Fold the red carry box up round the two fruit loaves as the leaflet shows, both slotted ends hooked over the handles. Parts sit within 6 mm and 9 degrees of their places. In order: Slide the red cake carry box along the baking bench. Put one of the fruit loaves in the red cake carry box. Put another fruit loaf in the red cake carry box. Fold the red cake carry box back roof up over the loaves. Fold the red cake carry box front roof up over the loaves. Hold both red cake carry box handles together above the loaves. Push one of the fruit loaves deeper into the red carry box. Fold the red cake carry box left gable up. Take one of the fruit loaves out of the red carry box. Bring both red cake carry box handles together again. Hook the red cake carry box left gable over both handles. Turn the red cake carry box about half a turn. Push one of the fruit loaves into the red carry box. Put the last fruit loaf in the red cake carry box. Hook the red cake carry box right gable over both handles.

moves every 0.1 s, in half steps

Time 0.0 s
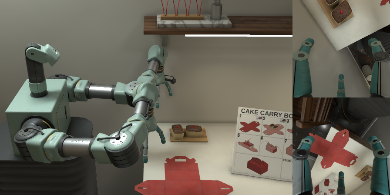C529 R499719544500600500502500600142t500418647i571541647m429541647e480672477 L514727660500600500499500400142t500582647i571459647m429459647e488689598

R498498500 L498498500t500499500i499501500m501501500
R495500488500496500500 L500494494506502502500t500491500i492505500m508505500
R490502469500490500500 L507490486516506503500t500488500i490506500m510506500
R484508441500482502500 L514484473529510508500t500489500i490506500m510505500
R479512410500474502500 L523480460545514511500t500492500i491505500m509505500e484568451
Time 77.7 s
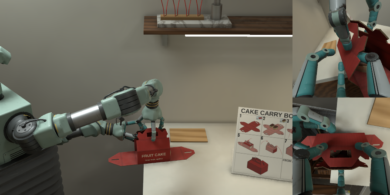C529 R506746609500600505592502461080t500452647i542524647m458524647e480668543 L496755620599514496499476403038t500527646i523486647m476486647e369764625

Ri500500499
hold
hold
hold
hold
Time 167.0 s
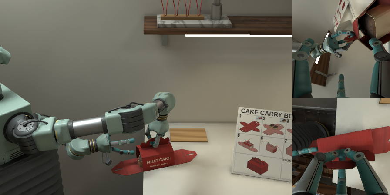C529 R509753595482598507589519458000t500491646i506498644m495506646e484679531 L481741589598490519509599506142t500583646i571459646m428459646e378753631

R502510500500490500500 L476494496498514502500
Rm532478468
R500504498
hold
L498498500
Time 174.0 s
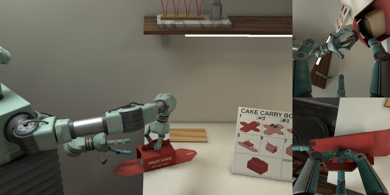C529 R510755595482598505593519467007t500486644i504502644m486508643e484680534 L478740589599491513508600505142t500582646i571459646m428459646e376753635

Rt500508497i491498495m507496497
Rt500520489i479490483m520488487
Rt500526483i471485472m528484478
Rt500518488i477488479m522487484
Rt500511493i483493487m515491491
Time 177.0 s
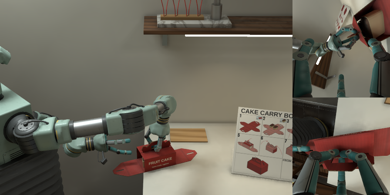C529 R510756594482598506592519466008t500485644i504502643m487509643e485681532 L478740589599491513508600505142t500582646i571459646m428459646e376753635

Rt500522487i476489480m522486485
Rt500525484i471486473m527483479
Rt500517489i476490480m521487485
Rt500511493i483494487m513491491
Rt500504497i490498494m506495496
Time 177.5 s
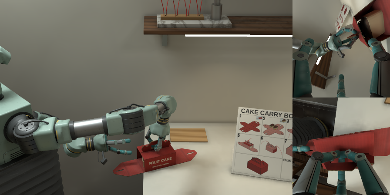C529 R510757594482598506592519466000t500491642i503500642m490507642e485681532 L478740589599491513508600505142t500582646i571459646m428459646e376753635

Rt500498501i497503500m498500501
Rt500494502i502506503m493502503
Rm494502503
Rt500498501i501505502m497501502
Rt500512494i487496491m511492494
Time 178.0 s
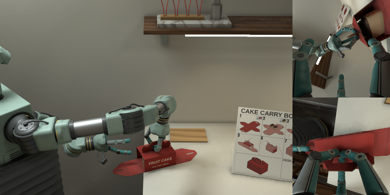C529 R510757594482598506592519466007t500485644i504502643m487509643e485681532 L478740589599491513508600505142t500582646i571459646m428459646e376753635

Rt500523486i475488478m523485483
Rt500524484i472487473m527483478
Rt500516490i478491482m519488486
Rt500509495i485495490m512492493
Rt500502498i492500496m504496498
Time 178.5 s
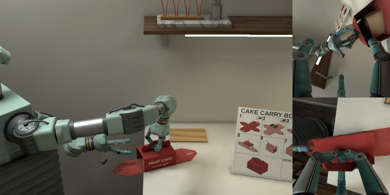C529 R510757594482598506592519466000t500491642i503500641m490507642e485681532 L478740589599491513508600505142t500582646i571459646m428459646e376753635

Rt500496501i499505502m497500502
Rt500494502i503507503m493502503
Rt500495502m494502503
Rt500498501i502505502
Rt500510496i490497494m508494496
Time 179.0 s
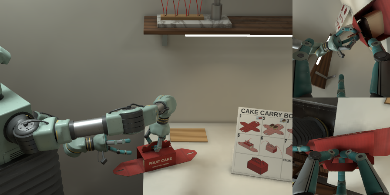C529 R510757594482598506592519466009t500484644i504502643m487509644e485681532 L478740589599491513508600505142t500582646i571459646m428459646e376753635

Rt500521488i478489482m520487486
Rt500526484i471485473m527483478
Rt500520487i474488477m524485482
Rt500513492i481492485m516489489
Rt500507496i487496493m509493495
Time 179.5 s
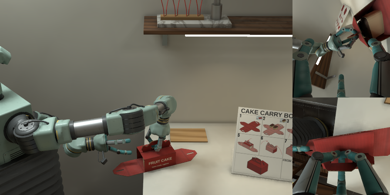C529 R511757594482598506592519466000t500491642i502501641m490507642e485681532 L478740589599491513508600505142t500582646i571459646m428459646e376753635

Rt500500499i495501498m502498499
Rt500494502i502506503m494502503
Rt500494502i503506503
hold
Rt500508496i491498495m507494496
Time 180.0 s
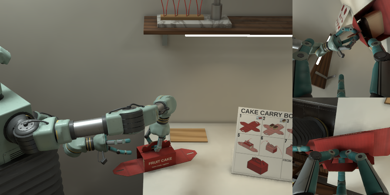C529 R510757594482598506592519466008t500485644i504502643m487509643e485681532 L478740589599491513508600505142t500582646i571459646m428459646e376753635

Rt500521488i478490482m520487486
Rt500526483i472486473m527483478
Rt500520488i475488478m524485482
Rt500513492i481492486m516489489
Rt500506496i488497493m509493495
